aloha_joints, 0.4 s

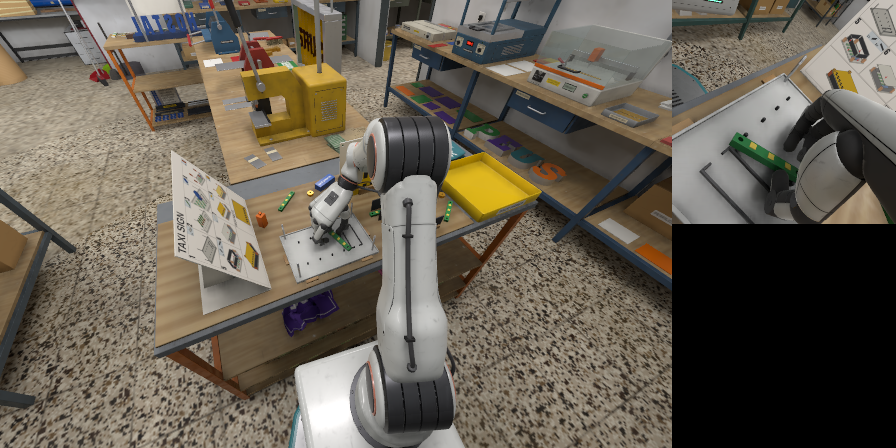R joints 13 34 95 3 91 -167, 549 -14 14, 0 0 -100, -39 92 0, 16, tips 24 40 155, 24 93 156, 9 61 106, -14 57 94, -30 56 85. Torso joints 507. Base. Head -17 48. Camera 17 133 712, 63 -19 -75, -29 -96 0
[0.227, 0.600, 1.663, 0.061, 1.583, -2.914, 0.12, 0.024, 0.040, 0.155, 0.024, 0.093, 0.156, 0.009, 0.061, 0.106, -0.014, 0.057, 0.094, -0.030, 0.056, 0.085, 0.507, 0.000, 0.000, 0.000, -0.294, 0.846]

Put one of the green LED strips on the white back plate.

[0.227, 0.603, 1.665, 0.065, 1.576, -2.916, 0.08, 0.024, 0.045, 0.154, 0.024, 0.088, 0.156, 0.009, 0.061, 0.106, -0.014, 0.057, 0.094, -0.030, 0.056, 0.085, 0.507, 0.000, 0.000, 0.000, -0.294, 0.846]
